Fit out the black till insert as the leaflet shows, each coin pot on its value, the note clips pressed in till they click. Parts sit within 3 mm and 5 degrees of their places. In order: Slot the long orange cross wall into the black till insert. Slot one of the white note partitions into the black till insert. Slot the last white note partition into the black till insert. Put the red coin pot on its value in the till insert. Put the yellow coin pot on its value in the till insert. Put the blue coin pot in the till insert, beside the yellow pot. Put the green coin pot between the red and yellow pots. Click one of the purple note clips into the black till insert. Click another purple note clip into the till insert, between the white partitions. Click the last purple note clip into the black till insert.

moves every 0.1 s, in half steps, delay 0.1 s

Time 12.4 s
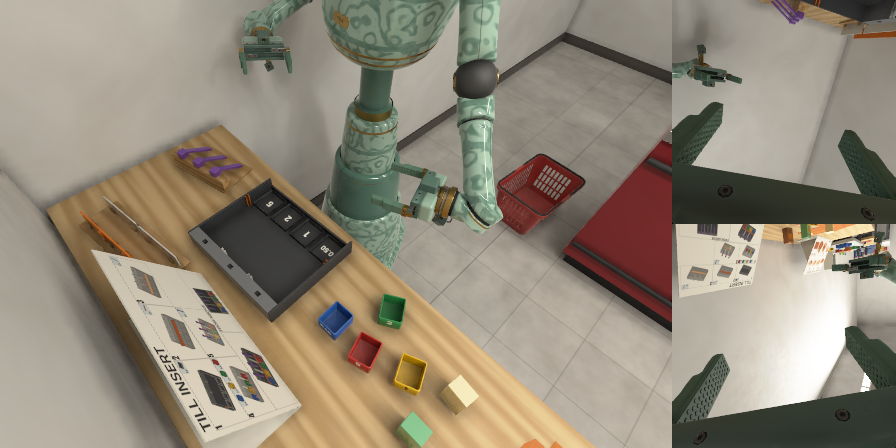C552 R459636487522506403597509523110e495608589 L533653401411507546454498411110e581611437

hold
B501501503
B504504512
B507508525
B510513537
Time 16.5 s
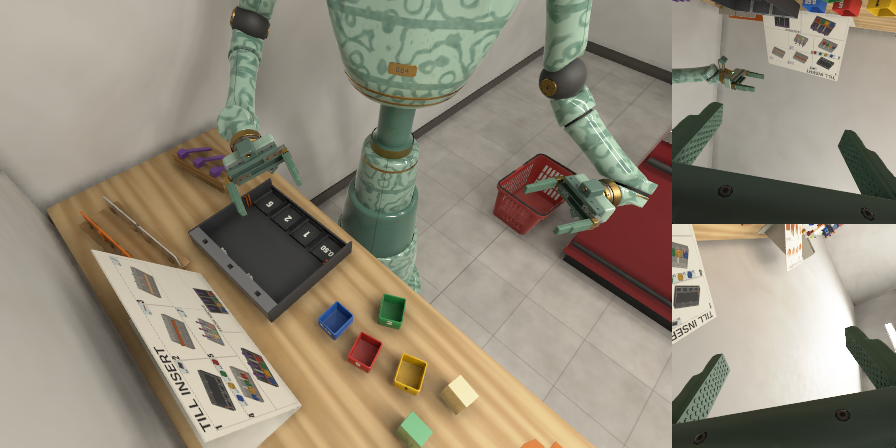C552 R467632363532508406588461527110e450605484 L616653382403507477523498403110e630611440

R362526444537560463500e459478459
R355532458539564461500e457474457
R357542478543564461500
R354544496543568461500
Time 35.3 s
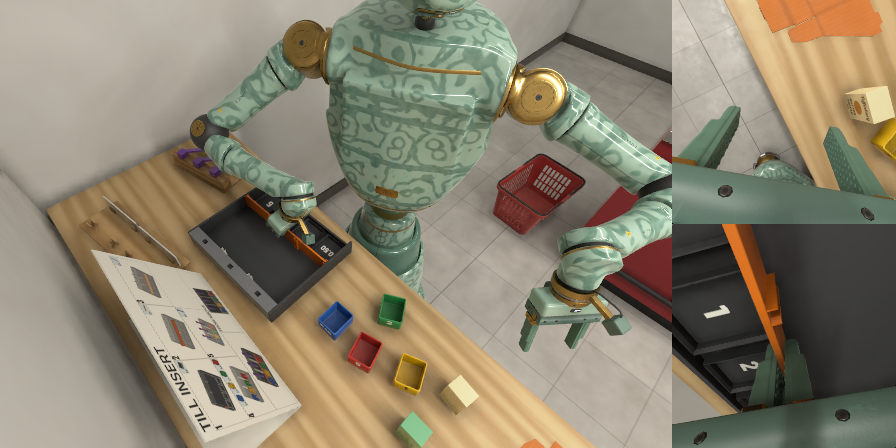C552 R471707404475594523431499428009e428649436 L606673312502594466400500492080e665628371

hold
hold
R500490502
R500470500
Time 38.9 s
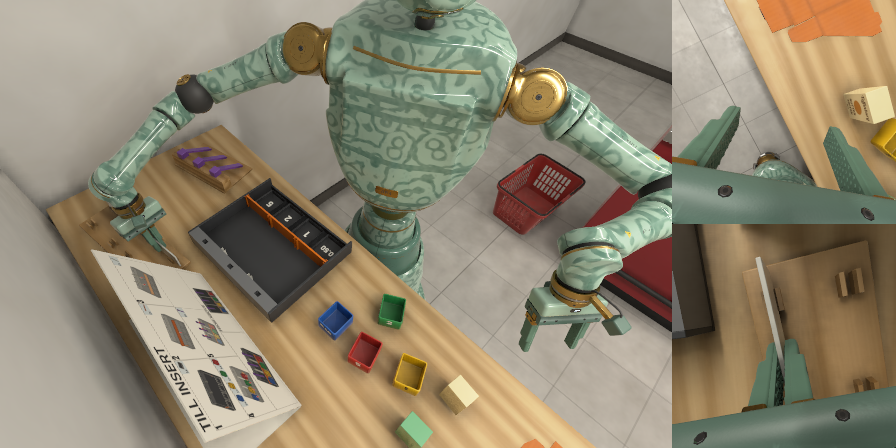C552 R391706388522596481438499421003e418636457 L606672312502594466400500492080e665628371

R502496500
R502484500
R500466500
R500442500
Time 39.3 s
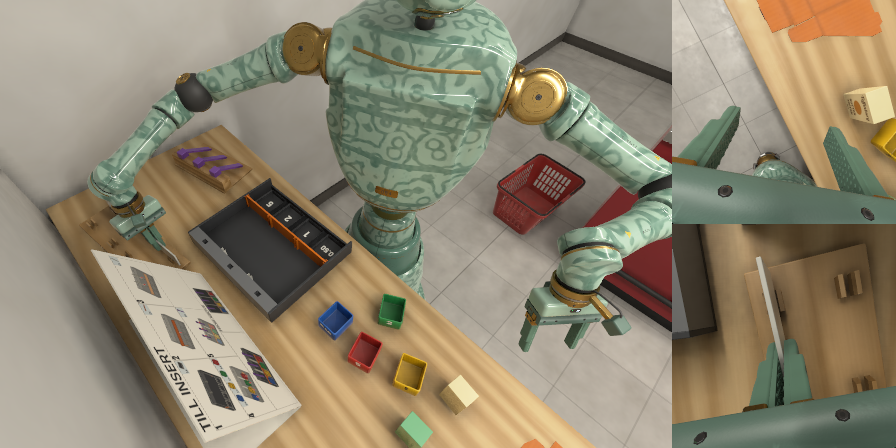C552 R391703388522596481438498422003e417634458 L606673312502594466400500492080e665628371

R504426502500504498500
R524428503500522498500
R546442505500542500500
R566466508500558500500
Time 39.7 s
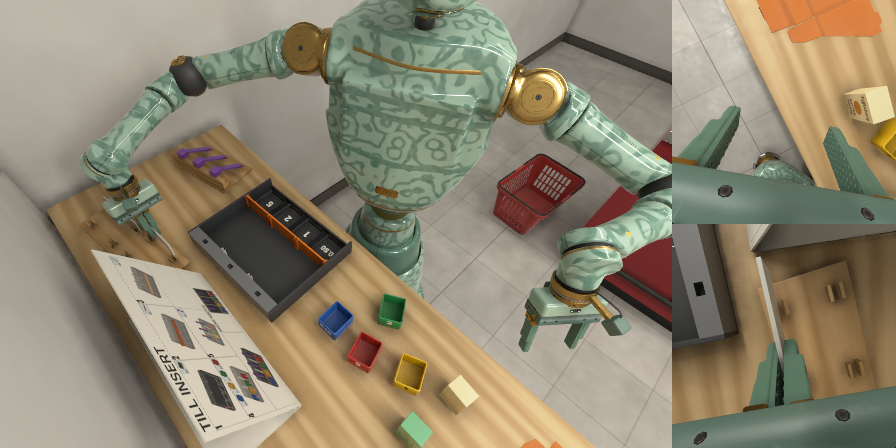C552 R396689388518596478426498433003e414624466 L606673312502594466400500492080e665628371

R580488510500568498500
R584500512498570498500
R584500512498572498500
R586500512498574498500
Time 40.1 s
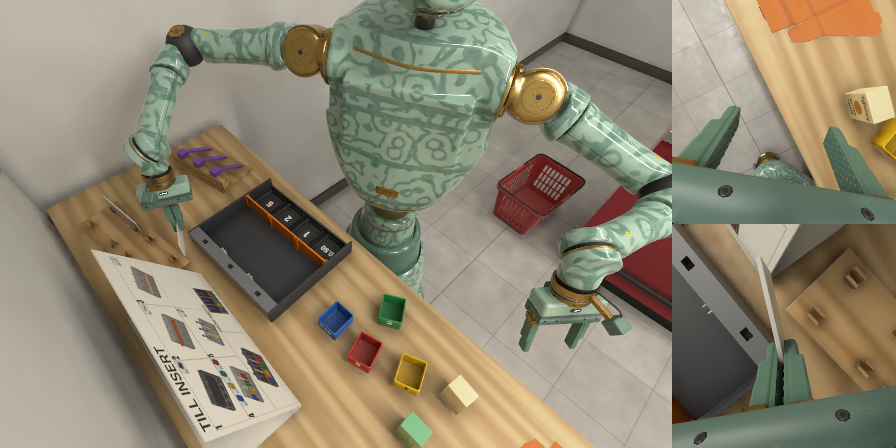C552 R414687391505595471402499479003e414612475 L606673312502594466400500492080e665628371

R584500512498572498500
R584500514500572498500
R582500514500574498500
R576498512498568500500
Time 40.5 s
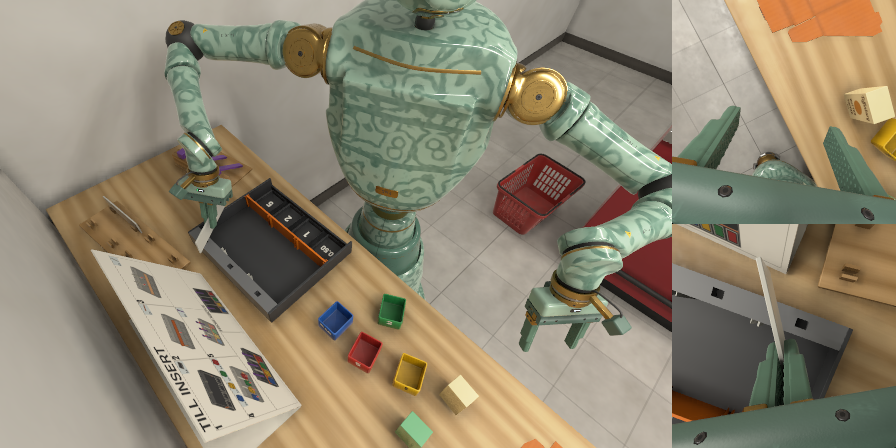C552 R432687393490595472406500533003e414615474 L606673312502594466400500492080e665628371

R570500510498562500500
R558506508500552500500
R544514509500540500500
R524524505500524500500
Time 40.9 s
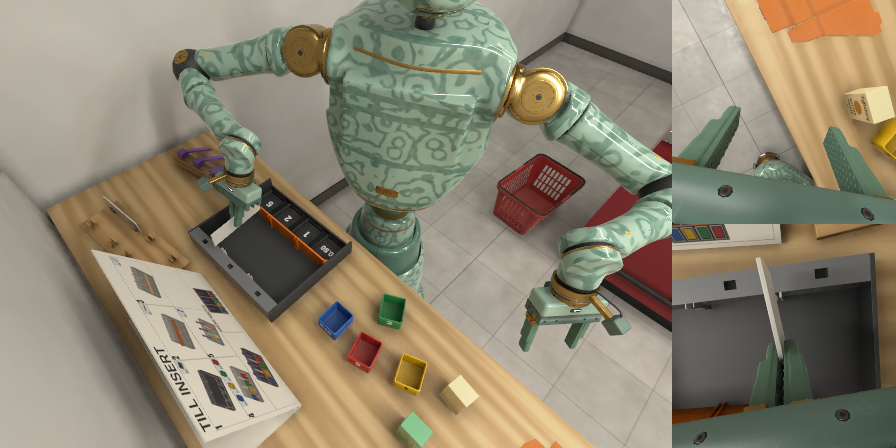C552 R445689395480595477425500566003e416629468 L606673312502594466400500492080e665628371

R510532504
R504522502
hold
hold
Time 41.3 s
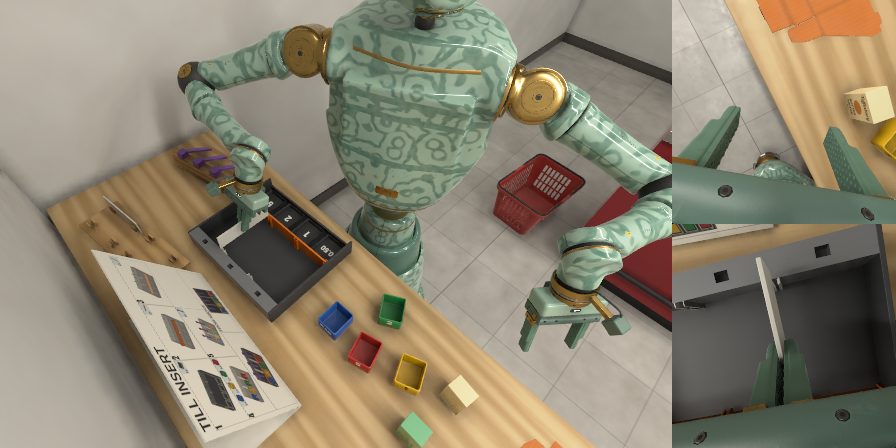C552 R447693396479595478428500569003e417633467 L606672312502594466400500492080e665628371

hold
R500502504502502498500
R500504506504502494500
R502504508506500492500
R502506508506500492500
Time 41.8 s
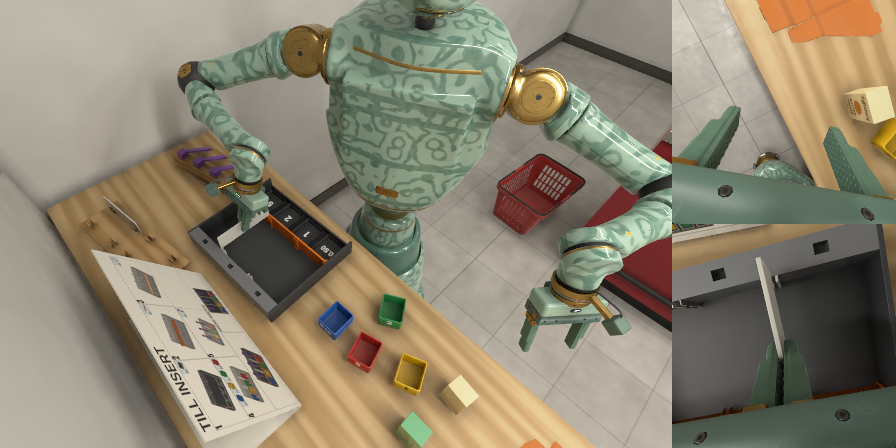C552 R447694396482596480428501570003e417632467 L606673312502594466400500492080e665628371

R502510504504500496500
R500514502
R498512498
R496510496
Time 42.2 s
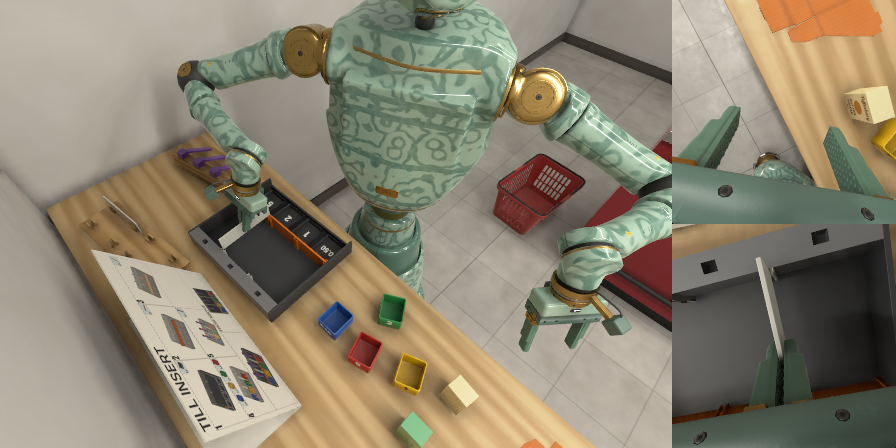C552 R447696397484597482428501570003e417633467 L606673312502594466400500492080e665628371

R498510498
R500512500
R500520502496500504500
R502526502492500506500
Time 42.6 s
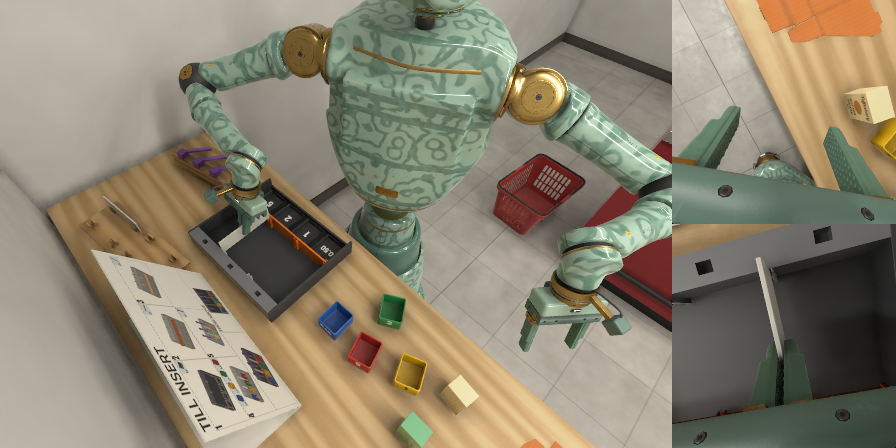C552 R447699397484597482428501570003e418635468 L606672312502594466400500492080e665628371

R502528502494500504500
R502530502498500504500
R500526502498500502500
R500520502
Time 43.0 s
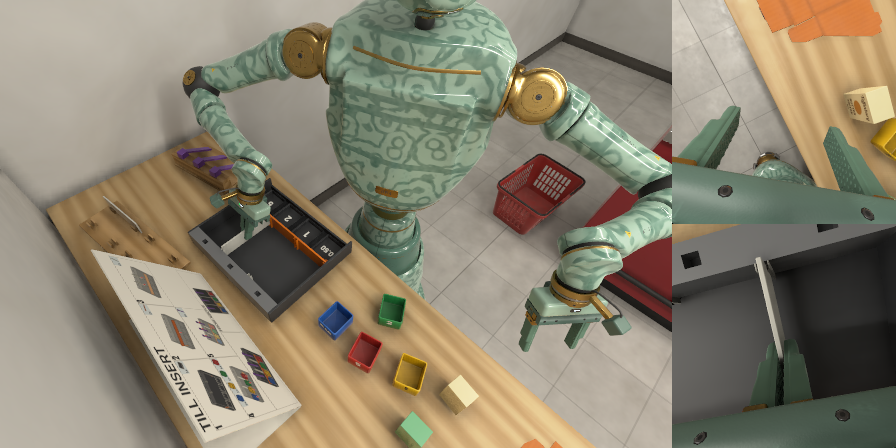C552 R447706397480596479428501570003e420638468 L606673312502594466400500492080e665628371

R500512502
hold
hold
R500502500500500500517
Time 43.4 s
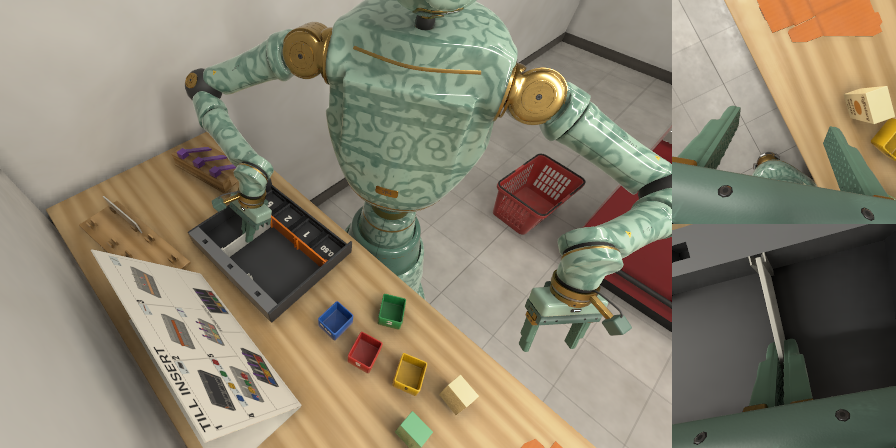C552 R447708397481596478428501569003e420638469 L606673312502594466400500492080e665628371

hold
hold
hold
R500490500
